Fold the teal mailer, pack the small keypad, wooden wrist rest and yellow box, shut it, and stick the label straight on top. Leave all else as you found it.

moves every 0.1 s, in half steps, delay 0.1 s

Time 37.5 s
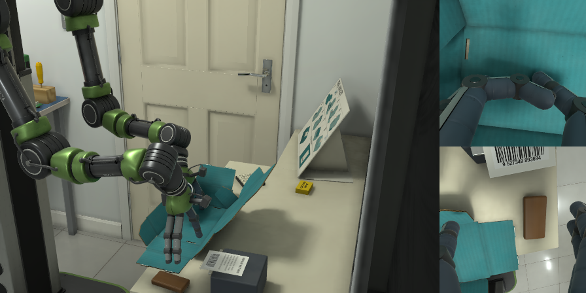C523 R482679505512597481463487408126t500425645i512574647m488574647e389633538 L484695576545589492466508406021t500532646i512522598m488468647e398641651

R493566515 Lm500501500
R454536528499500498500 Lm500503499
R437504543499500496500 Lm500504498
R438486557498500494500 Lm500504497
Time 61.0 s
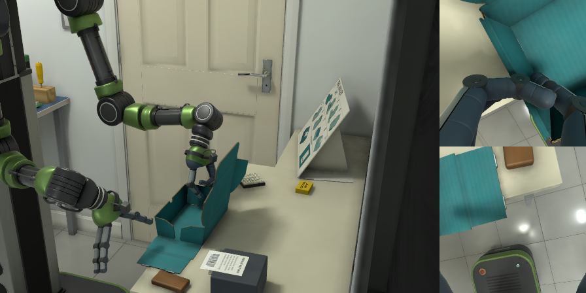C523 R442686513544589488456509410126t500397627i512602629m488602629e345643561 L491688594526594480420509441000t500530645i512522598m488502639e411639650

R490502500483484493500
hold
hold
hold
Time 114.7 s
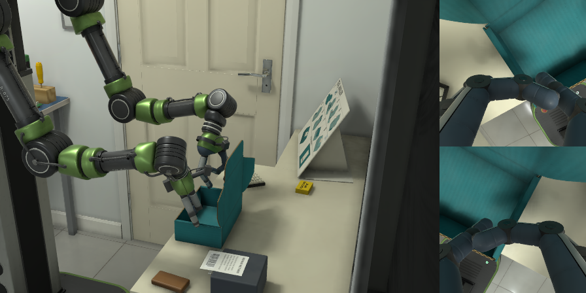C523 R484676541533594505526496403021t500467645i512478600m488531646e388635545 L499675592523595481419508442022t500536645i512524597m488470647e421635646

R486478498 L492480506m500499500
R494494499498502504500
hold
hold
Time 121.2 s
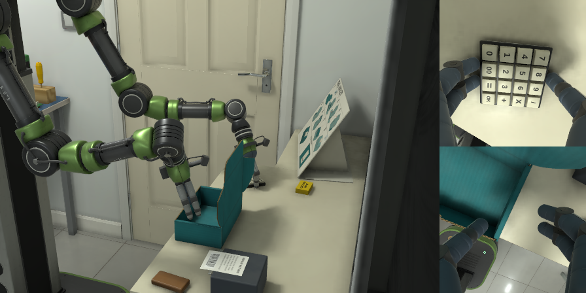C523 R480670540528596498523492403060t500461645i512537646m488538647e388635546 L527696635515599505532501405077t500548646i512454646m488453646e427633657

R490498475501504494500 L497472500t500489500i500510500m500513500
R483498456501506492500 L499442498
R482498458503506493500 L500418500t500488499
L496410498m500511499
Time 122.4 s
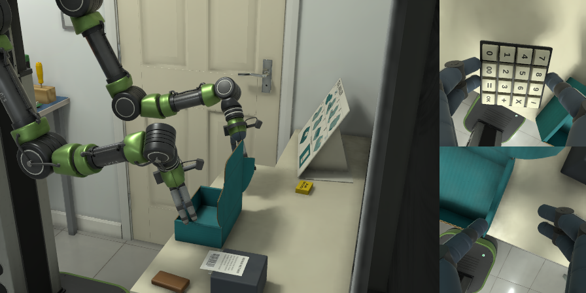C523 R478670533531595498519492402060t500461645i512537646m488538647e385636544 L516674618517599502514499401076t500548645i512455647m488455646e422635654

L426498390499526498500
L428498389499524498500
L431498390499524498500
L432498389498524501500
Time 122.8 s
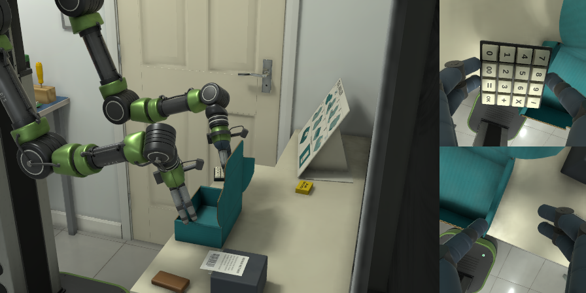C523 R478670533531595498519492402060t500461645i512537646m488538647e385636544 L504674599518598499499499400076t500548645i512455647m488455646e416637649

L436498386500524503500
L439498384501526502500
L443498383501530502500
L449498389501532504500
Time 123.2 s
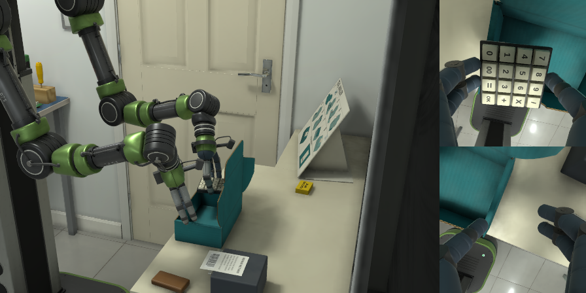C523 R478670533531595498519492402060t500461645i512537646m488538647e385636544 L493674579517598497484500401076t500548645i512455647m488455646e414637644

L464498420501524504500
L481498460500514503500
hold
hold
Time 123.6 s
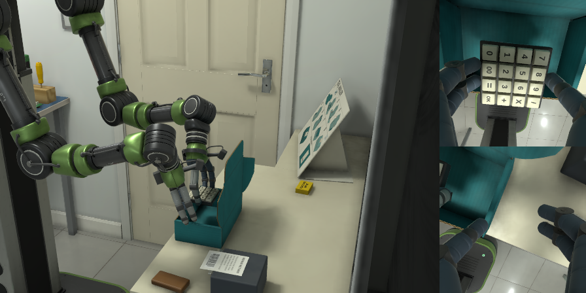C523 R478670533531595498519492402060t500461645i512537646m488538647e385636544 L488674566515599496471500404076t500548645i512455647m488455646e417634637

hold
hold
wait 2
L500498503
hold
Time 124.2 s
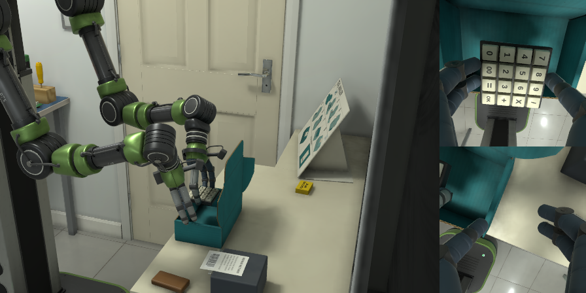C523 R478670533531595498519492402060t500461645i512537646m488538647e385636544 L488674566515599495471500404076t500548645i512455647m488455646e417634637

hold
hold
L501528502
L504556499
L504580499
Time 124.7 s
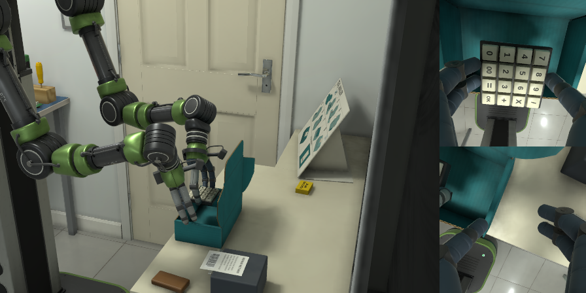C523 R478670533531595498519492402060t500461645i512537646m488538647e385636544 L488674566515599495471500404076t500548645i512455647m488455646e417634637

L506582498
L504574499
L503560500
L503544500
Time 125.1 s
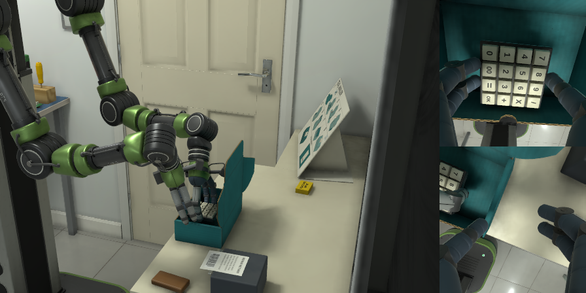C523 R478670533531595498519492402060t500461645i512537646m488538647e385636544 L489688566514599495471500404076t500548645i512455647m488455646e417634638

L501532502
L501518502
hold
hold
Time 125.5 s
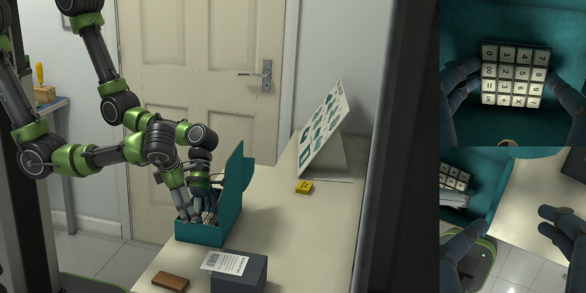C523 R478670533531595498519492402060t500461645i512537646m488538647e385636544 L490695566515599495471500404076t500548645i512455647m488455646e417634637

hold
R496510471502514506500 Lt500491500i500507500m500508500
R494522440504528512500 L498500501t500497500i500502500m500503500
R489530417506540515500 L498498501t500501500i500499500m500499500
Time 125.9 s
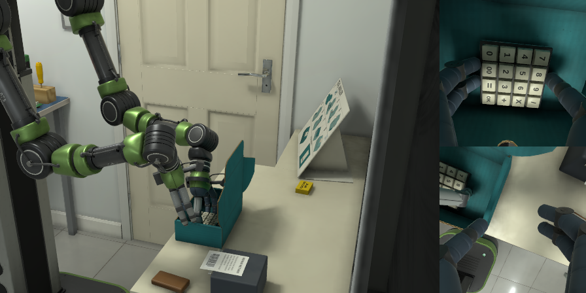C523 R478671531529596498516493401060t500461645i512537646m488538647e385636544 L490695566515599495471500404076t500548645i512455647m488455646e417634637

R485530414507542517500 L497492500t500502500i500498500m500498500
R483528421507542517500 L494468502t500503500i500497500m500496500
R480526428507542517500 L492442503t500504500i500496500m500496500
R480526428506544518500 L491422504t500505500i500493500m500494500
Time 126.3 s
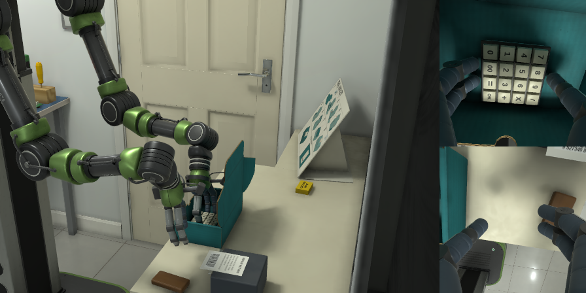C523 R476677516519598496492498400060t500461645i512537646m488538647e387634539 L490693566515599495471500404082t500551645i512452647m488452646e417634637

R480528424506544518500 L491418504
R476530419507542517500 L491418504
R474528420507540517500 L491422504
R478520442505528511500 L492444503
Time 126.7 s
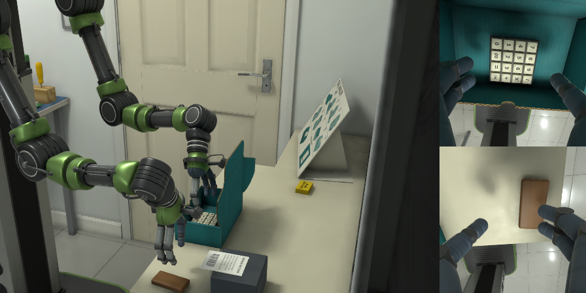C523 R472682503507600498467500406060t500461645i512537646m488538647e388632534 L488679566515599495471500404091t500555645i512446647m488447646e416635638

hold
hold
R498498501
hold
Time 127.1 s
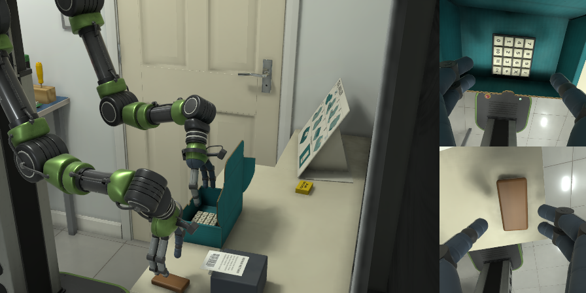C523 R470684497503600499458500409060t500461645i512537646m488538647e389631530 L488674566515599495471500404091t500555645i512446647m488447646e417635638

hold
hold
R498522501t500499500i500502500m500501500
R498544501
R498556501
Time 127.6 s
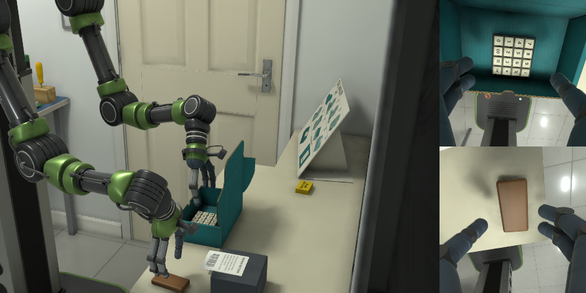C523 R470686497503600499458500409061t500461645i512538646m488538647e389631530 L488674566515599495471500404091t500555645i512446647m488447646e417635638

R498552501500502500500
R498542501
R498534501
R498520501
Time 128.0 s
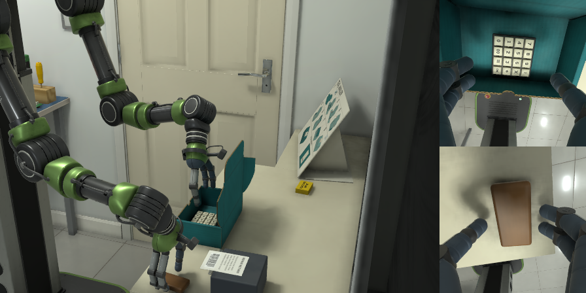C523 R470695497503600499458500409062t500460645i512539646m488539647e389631530 L488674566515599495471500404091t500555645i512446647m488447646e417635638

hold
hold
hold
Rt500504500i500496500m500496500 Lt500496500i500504500m500505500
Rt500505500i500495500m500495500 Lt500488500i500512500m500513500
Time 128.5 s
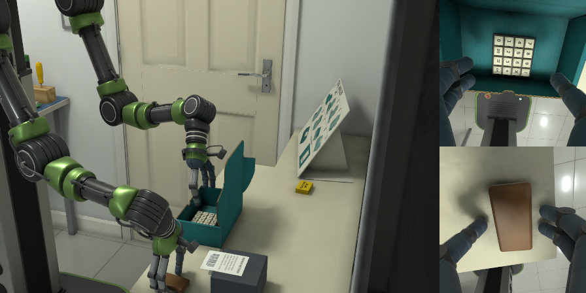C523 R470696497503600498457500410061t500460645i512539646m488538646e389631530 L488674567515599495471500404091t500555645i512446647m488447646e417634638

Rt500505500i500495500 Lt500488500i500512500m500513500
Rt500505500i500495500 Lt500489500i500511500m500505500
Rt500505500i500495500m500495500 Lt500495500i500505500m500504500
Rt500505500i500495500 Lt500498500i500501500
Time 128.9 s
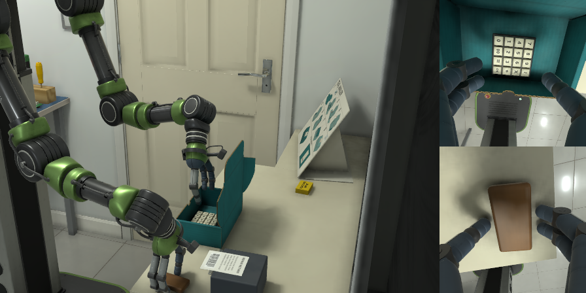C523 R470696497503600498457500409053t500465645i512534646m488537646e389631530 L488674566515599495471500404068t500543645i512458647m488458646e417634637

Rt500505500i500495500m500495500 Lt500495500i500504500m500507500
Rt500505500i500495500m500495500 Lt500498500i500502500m500501500
Rt500505500i500495500 Lt500499500i500501500
Rt500499500i500501500m500496500 Lt500502500m500499500
